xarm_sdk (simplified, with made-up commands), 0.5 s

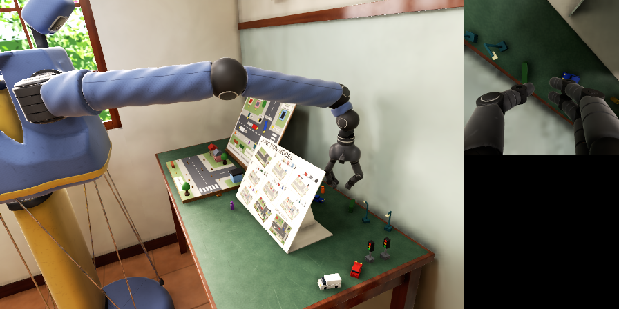R 1040 -408 106, 1 5 -100, -68 73 3, 27, tips 0 -25 176, 15 24 178, -15 24 179. Base. Camera 384 -1256 702, 23 89 -39, 95 -29 -10
arm.set_servo_cartesian([1039.9, -407.9, 106.2, 178.0, 2.3, -137.0])
arm.set_gripper_position(149)
arm.move_thumb(0.0, -25.4, 176.2)
arm.move_index(15.2, 24.1, 177.8)
arm.move_middle(-15.2, 23.7, 178.5)
base.move(0.0, 0.0, 0.0)

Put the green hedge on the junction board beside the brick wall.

arm.set_servo_cartesian([1063.5, -441.6, 67.3, 179.8, 4.1, -136.7])
arm.set_gripper_position(150)
arm.move_thumb(0.0, -25.4, 176.3)
arm.move_index(15.2, 23.4, 177.4)
arm.move_middle(-15.2, 23.7, 177.8)
